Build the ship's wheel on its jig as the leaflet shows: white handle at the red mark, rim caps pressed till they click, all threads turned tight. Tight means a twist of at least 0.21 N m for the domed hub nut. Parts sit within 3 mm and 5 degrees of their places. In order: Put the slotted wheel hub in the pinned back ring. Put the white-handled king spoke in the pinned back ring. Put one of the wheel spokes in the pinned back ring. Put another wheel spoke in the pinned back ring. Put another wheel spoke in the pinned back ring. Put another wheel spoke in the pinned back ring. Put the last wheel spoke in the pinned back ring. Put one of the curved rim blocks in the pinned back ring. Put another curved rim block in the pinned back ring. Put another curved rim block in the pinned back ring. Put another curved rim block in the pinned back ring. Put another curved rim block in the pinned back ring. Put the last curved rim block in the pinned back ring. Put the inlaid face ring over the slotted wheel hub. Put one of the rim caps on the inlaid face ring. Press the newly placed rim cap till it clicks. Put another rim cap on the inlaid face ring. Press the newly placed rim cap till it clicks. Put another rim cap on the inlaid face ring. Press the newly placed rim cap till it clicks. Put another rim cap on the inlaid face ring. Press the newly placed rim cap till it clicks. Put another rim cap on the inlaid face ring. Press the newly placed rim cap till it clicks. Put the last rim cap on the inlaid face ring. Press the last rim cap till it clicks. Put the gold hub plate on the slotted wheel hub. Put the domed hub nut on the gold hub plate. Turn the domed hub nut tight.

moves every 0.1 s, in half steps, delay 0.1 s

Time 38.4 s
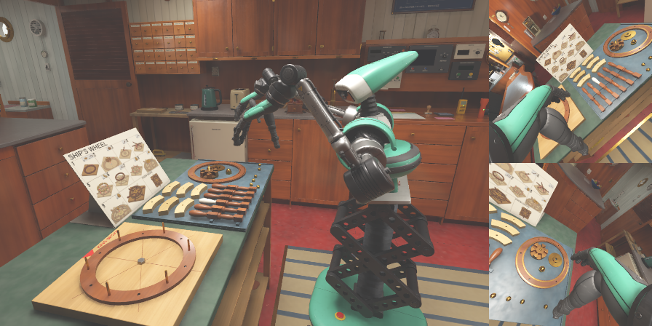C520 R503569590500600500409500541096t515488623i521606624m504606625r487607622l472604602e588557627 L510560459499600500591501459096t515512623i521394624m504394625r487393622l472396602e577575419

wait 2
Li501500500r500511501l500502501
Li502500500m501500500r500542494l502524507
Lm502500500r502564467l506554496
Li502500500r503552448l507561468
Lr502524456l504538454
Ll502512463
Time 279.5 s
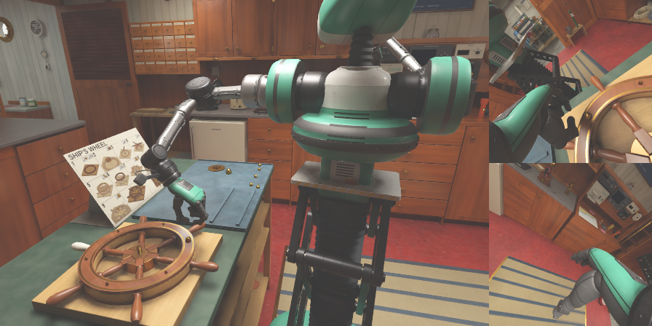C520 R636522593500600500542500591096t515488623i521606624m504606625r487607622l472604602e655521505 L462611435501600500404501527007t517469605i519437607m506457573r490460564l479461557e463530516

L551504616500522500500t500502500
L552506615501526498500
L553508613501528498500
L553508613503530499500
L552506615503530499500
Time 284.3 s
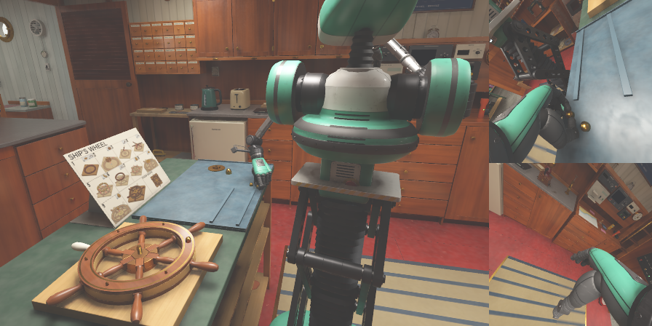C520 R636523593499600500542500591096t515488623i521606624m504606625r487607622l472604602e655521505 L514639549500600500473500596005t517469607i518440608m507456574r490460566l479461559e554525553

Lt501494497i501505497l501500497
Lt501494498i501506498m500500497r500500497
Lm500500497r500500497l501499498
Lm500500497l500500498
Lt500495498m500500497r500500497l500500498
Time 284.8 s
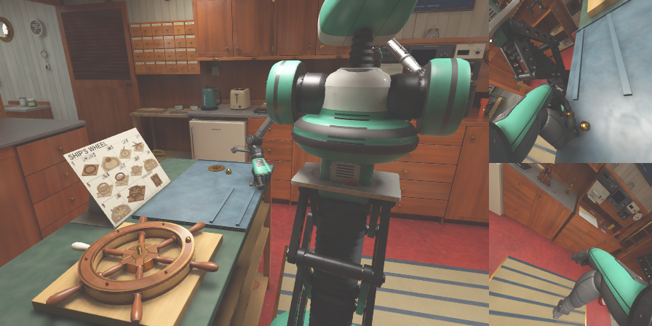C520 R636523593499600500542500591096t515488623i521606624m504606625r487607622l472604602e655521505 L514639549500600500473500596003t518467606i518441607m507456570r491460562l479461556e554525553

Lm500500497r500500497l500500498
hold
Lm500500497r499499498l500499498
L500496500
L499472497
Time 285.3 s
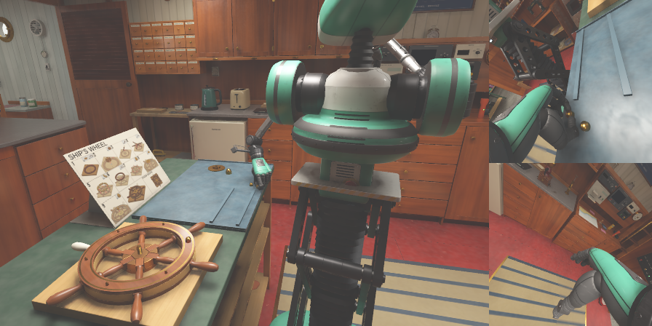C520 R636523593499600500542500591096t515488623i521606624m504606625r487607622l472604602e655521505 L514639549500600500473500596003t518467606i518441608m507456566r490460558l479460553e554525553

L496444494m500499498r500499499l500499499
L480430475500502500500
L460434448500504500500
L439454425500508500500r500499499
L426476409500512500500
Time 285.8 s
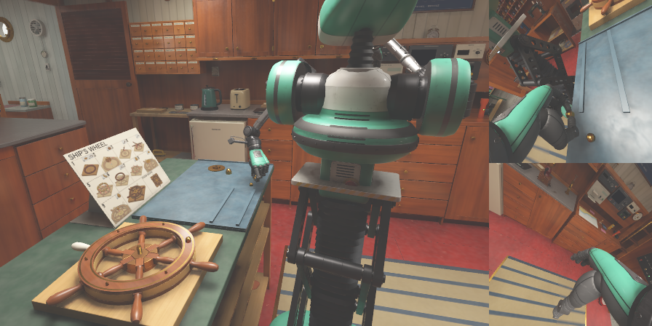C520 R637523593499600500542500591096t515488623i521606624m504606625r487607622l472604602e655521505 L510626544500600501474500597004t518467606i518441608m507455563r490459557l478459552e555514551

L422488403498514499500
L420490402500514500500r500499499
L420490402500516500500
L419490400499518502500
L419490400499518502500
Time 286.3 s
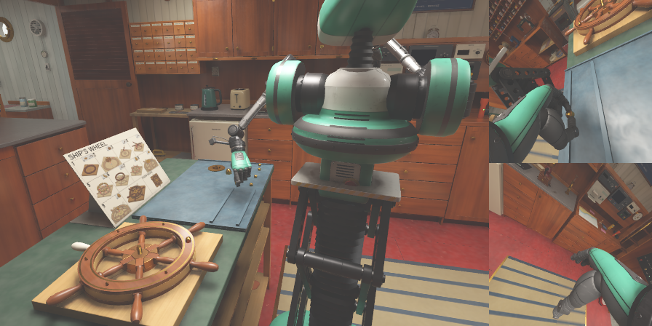C520 R636523593499600500542500591096t515488623i521606624m504606625r487607622l472604602e655521505 L490622519501600501486499599004t518467606i518441608m507455563r490458556l478459551e543512554

L419488400499518502500
L418488402499518502500
L418490402499520502500
L418490402500520500500
L419490400499518502500
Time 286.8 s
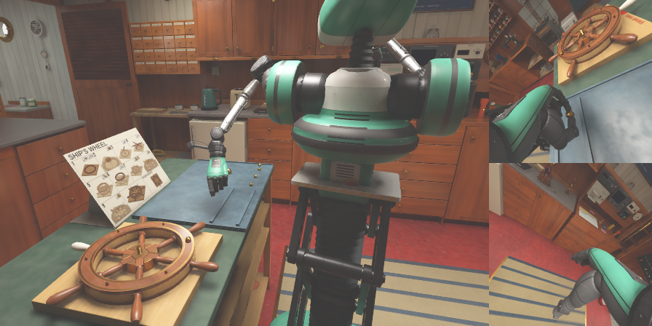C520 R636523593499600500542500591096t515488623i521606624m504606625r487607622l472604602e655521505 L468619493502600501503499600004t518467606i518441608m507455563r490457556l478459551e518513555

L419490400501516503500
L418490402501516503500
L422490403499514502500e393492428
L427490407497512501500e413498432
L434492416497510501500i501507496e428500436
